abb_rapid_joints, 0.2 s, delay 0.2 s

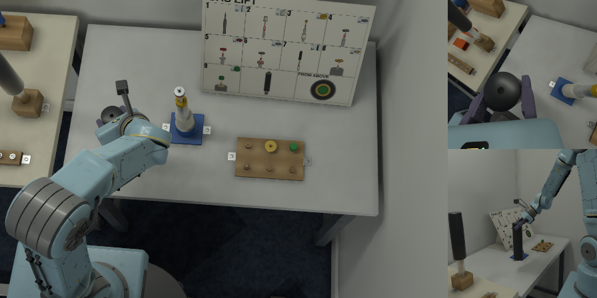R joints 36 8 11 136 67 51 38, 461 -47 243, 61 48 -63, 62 -79 0, 49. Torso joints 411. Camera -12 -324 1415, 32 3 -95, 8 -100 0
MoveAbsJ [36.2,7.6,10.9,135.5,66.8,50.6,37.5], vmax, fine, tool0;
g_MoveTo 49.4;
Set_torso [411.4];

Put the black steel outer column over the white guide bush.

MoveAbsJ [36.9,1.7,7.6,123.8,53.0,52.5,62.2], vmax, fine, tool0;
g_MoveTo 39.8;
